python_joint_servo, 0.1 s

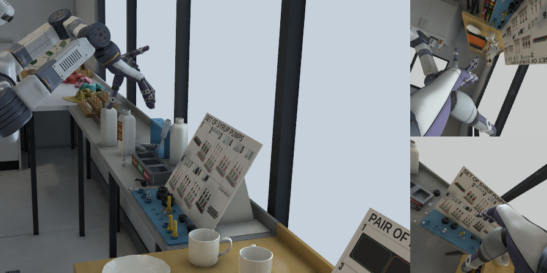R joints 12 92 24 115 -88 89 -154, 428 -428 336, 0 0 -100, 100 0 0, 96, tips 15 -12 123, 21 106 124, 4 106 125, -13 107 122, -28 104 102. L joints 125 18 -107 105 -9 -7 10, 524 -186 440, 73 -64 22, 48 72 50, 96, tips 15 12 123, 21 -106 124, 4 -106 125, -13 -107 122, -28 -104 102. Torso joints 632. Base. Camera 44 -1988 659, 36 90 -25, 93 -36 4
right.servo_j([0.218, 1.609, 0.423, 2.008, -1.541, 1.552, -2.689])
right.gripper.move(0.096)
right.move_thumb(0.015, -0.012, 0.123)
right.move_index(0.021, 0.106, 0.124)
right.move_middle(0.004, 0.106, 0.125)
right.move_ring(-0.013, 0.107, 0.122)
right.move_little(-0.028, 0.104, 0.102)
left.servo_j([2.190, 0.322, -1.873, 1.831, -0.165, -0.121, 0.169])
left.gripper.move(0.096)
left.move_thumb(0.015, 0.012, 0.123)
left.move_index(0.021, -0.106, 0.124)
left.move_middle(0.004, -0.106, 0.125)
left.move_ring(-0.013, -0.107, 0.122)
left.move_little(-0.028, -0.104, 0.102)
torso.move(0.632)
base.move(0.000, 0.000, 0.000)

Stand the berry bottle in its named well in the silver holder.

right.servo_j([0.219, 1.609, 0.424, 2.008, -1.540, 1.553, -2.689])
left.servo_j([2.215, 0.356, -1.872, 1.837, 0.141, -0.432, 0.502])
